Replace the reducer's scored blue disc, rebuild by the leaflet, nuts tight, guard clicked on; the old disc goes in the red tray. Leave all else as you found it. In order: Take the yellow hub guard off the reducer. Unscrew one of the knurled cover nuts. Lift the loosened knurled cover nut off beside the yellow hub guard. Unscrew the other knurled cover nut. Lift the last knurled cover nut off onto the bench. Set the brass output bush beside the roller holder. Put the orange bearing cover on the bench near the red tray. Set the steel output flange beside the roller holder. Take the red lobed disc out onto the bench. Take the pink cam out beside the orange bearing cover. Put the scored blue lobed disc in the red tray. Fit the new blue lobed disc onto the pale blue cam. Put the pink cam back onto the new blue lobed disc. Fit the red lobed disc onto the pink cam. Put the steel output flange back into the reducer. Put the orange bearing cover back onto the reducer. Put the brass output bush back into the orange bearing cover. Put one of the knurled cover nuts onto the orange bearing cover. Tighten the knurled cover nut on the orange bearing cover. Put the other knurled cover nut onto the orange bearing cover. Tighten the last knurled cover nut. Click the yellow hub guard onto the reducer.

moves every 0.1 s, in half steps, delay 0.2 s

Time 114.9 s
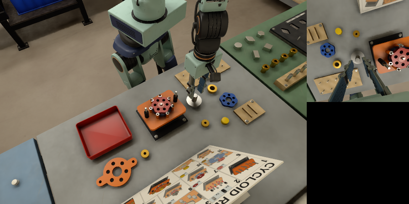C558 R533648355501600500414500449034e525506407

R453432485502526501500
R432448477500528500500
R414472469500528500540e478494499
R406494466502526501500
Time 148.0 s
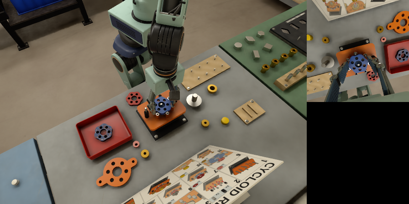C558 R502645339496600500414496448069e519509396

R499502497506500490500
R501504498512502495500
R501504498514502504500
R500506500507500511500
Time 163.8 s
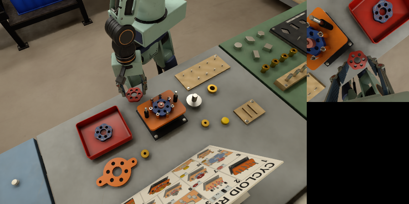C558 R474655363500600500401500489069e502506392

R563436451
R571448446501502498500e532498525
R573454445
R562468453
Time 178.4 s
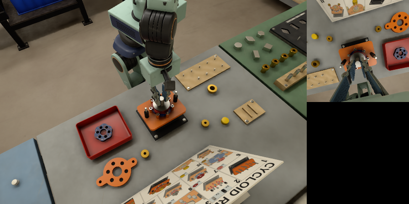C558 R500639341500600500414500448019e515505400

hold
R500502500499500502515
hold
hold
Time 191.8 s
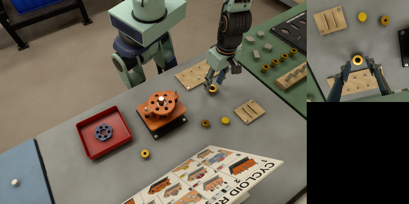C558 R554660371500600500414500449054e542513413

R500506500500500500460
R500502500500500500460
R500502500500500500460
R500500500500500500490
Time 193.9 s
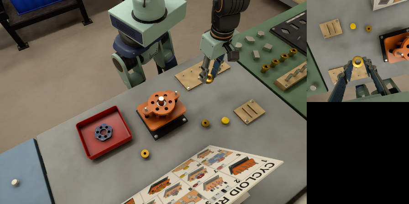C558 R543638365501600500415500448038e525502421

R411462451
R411462453
R410460452e479496488
R414464453
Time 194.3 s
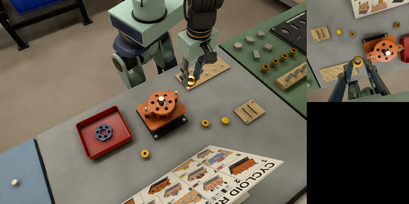C558 R523629354501600501414501448038e515499419

R426480460
R440500468
R467520481
R487532490
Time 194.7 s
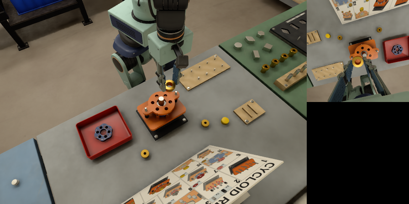C558 R505622344501600501415501448038e511499414

R497530498
R498520499
R500510500
hold
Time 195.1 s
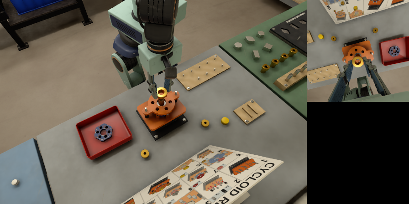C558 R500627342500600501414500448038e514502408

hold
hold
hold
R500506500
R499512497
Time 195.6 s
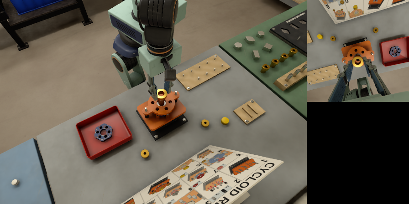C558 R500629342500600500414500448038e515502408

R499512497
R500510500
hold
R500502500
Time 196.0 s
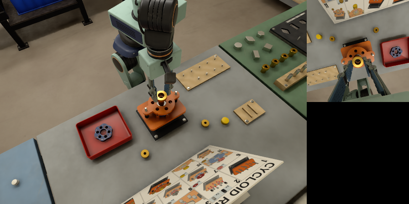C558 R500631341500600501414500448038e516503406

hold
hold
R500510500
R500520500
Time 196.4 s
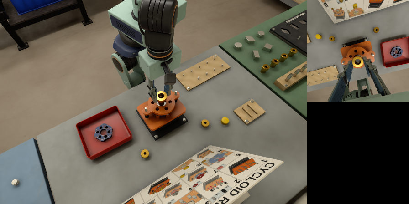C558 R500632341500600500414500448038e516503405

R500526500
R500526500
R500522500
R500516500
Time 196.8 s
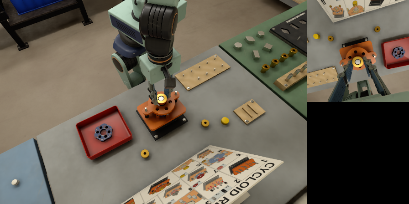C558 R500636341500600501414500448038e517505403

R500508500
hold
hold
hold
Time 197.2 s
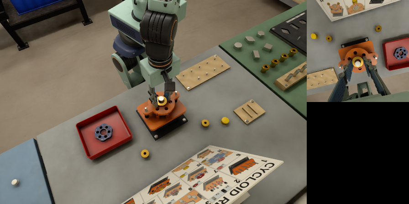C558 R500639341500600500414500448038e518506400

R500500500500500500516
hold
hold
hold
hold
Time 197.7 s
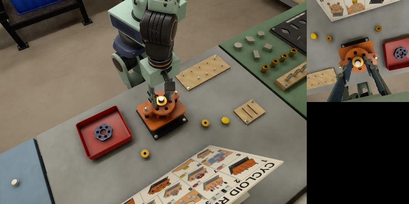C558 R500639341500600500414500448050e518506400

hold
R500492500
R500482500
R500474500
R500470500500498500500
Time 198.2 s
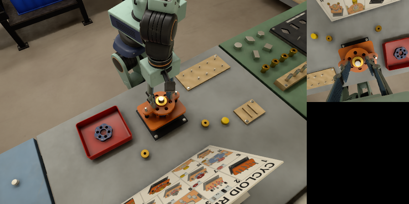C558 R500639341500600501414500448054e518506401

R503466499500490500500
R508462498500478500500e491488527
R526472494500466500488
R551494488499460502500
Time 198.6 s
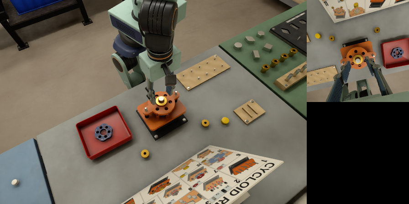C558 R501631341500600500417500444054e515502407

R570516483499456502500
R583530481500452500500
R592536477500448500500
R590536476500448500500
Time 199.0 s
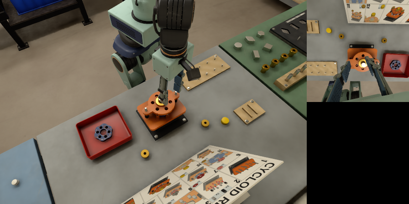C558 R510630339499600500436499423054e517503407

R589542478499448497500
R585550480499444497500
R567558484498446499500
R544566488498452499500
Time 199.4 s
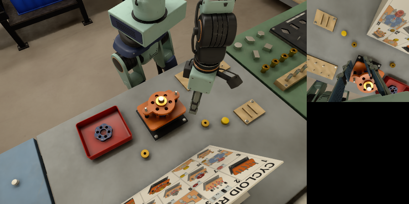C558 R530639334499600501471500404042e526510399

R523562492498462499500e517530466
R506544497498476499500e509520477
R501528498499488497500e502512485
R498520499499496497500e500508488
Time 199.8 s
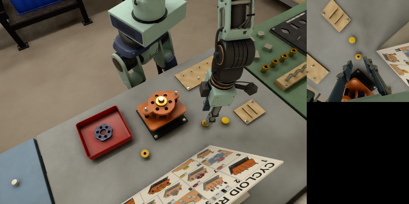C558 R541652332499600501507501400042e532518391

R498514499
hold
hold
R500500500
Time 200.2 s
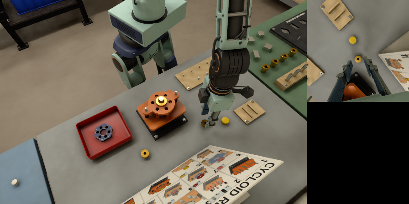C558 R541657331500600500513500401042e532520388

hold
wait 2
R500508500
R500518500
R498528499
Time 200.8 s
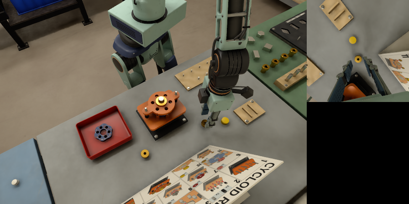C558 R541658332500600500513500401042e532520388

R498530499
R498524499
R501514498500498500460
R500508500500498500460
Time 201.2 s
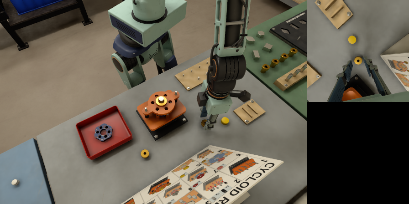C558 R541663332500600500512500401042e533523385

R500504500500500500460
hold
hold
hold
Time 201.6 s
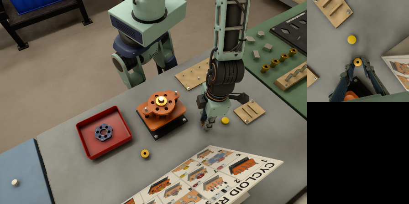C558 R541665331500600500513500401028e534524384

hold
R500492500498498499500
R500482500498496499500
R497466501500486500500
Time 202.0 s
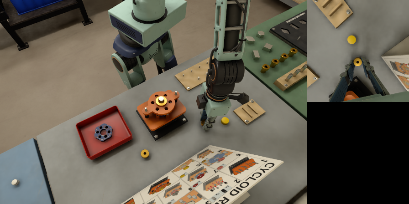C558 R541665331500600500513500401027e534524384

R495450504501474503500
R488430509499460502500
R478418515500450500500
R464418523502446501500
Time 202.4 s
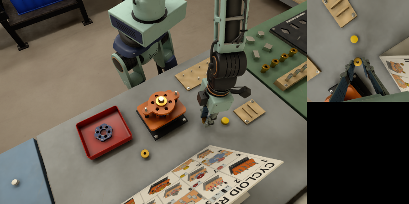C558 R541658332500600500524500403027e531520387

R451426532502444501500
R441436538502444501500
R434446543502448501500
R433452544502450501500
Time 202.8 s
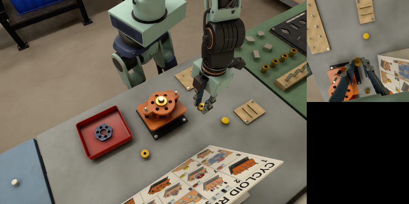C558 R533640337500600499561499421027e518507397

R437458542501454503500
R449474533501462503500
R464490523502470501500
R481506512502478501500
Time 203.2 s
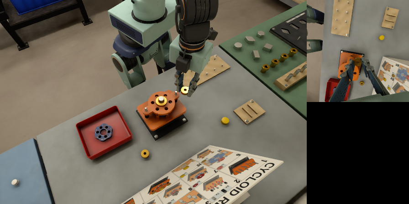C558 R519629346501600499586499449027e504499410

R493518505502486501500
R500522500499494502500
R501518498
R500508500500500500500
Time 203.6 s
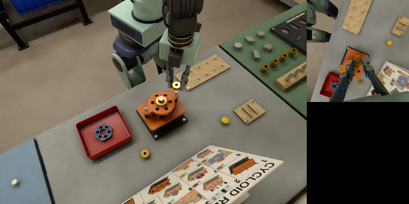C558 R513630349500600500594500466027e501498411

hold
R500500500
hold
hold
